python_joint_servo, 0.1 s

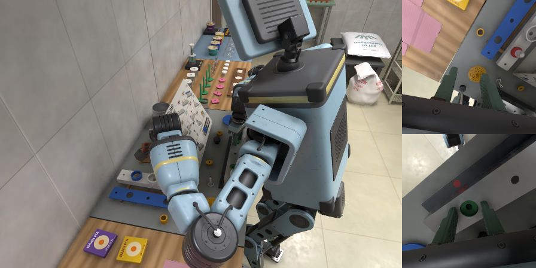R joints 79 30 -92 133 -120 96 -74, 264 -86 64, 0 -1 -100, 5 100 -1, 40. L joints 114 99 -76 140 104 -103 -99, 255 406 279, 0 0 -100, 62 -78 0, 39. Torso joints 468. Base. Camera -125 807 916, 43 -64 -64, -84 -54 -3
right.servo_j([1.385, 0.517, -1.605, 2.327, -2.089, 1.671, -1.298])
right.gripper.move(0.040)
left.servo_j([1.982, 1.735, -1.325, 2.451, 1.818, -1.793, -1.729])
left.gripper.move(0.039)
torso.move(0.468)
base.move(0.000, 0.000, 0.000)

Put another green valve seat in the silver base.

right.servo_j([1.406, 0.514, -1.574, 2.348, -2.044, 1.697, -1.268])
left.servo_j([1.971, 1.674, -1.321, 2.428, 1.813, -1.790, -1.665])
left.gripper.move(0.032)
